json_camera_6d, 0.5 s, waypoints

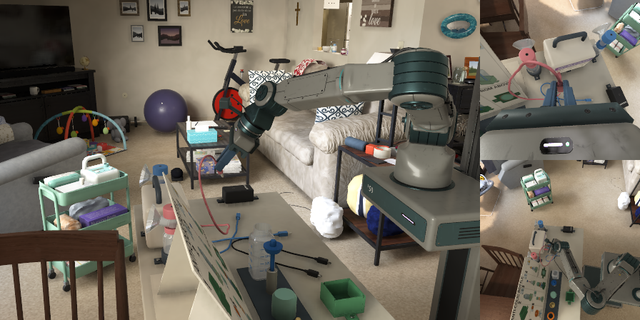R -52 11 1144, -59 71 40, 1 -49 87, 12. Base. Camera 599, 1 -95 -31
{"arm": {"position": [-0.052, 0.011, 1.144], "rotation": [-0.810, -0.513, -0.283, 0.005, -0.489, 0.872], "gripper": 0.012}, "base": [0.000, 0.000, 0.000]}

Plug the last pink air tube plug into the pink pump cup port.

{"arm": {"position": [-0.142, 0.034, 1.076], "rotation": [-0.516, -0.825, -0.229, 0.088, -0.317, 0.944], "gripper": 0.000}, "base": [0.000, 0.000, 0.000]}
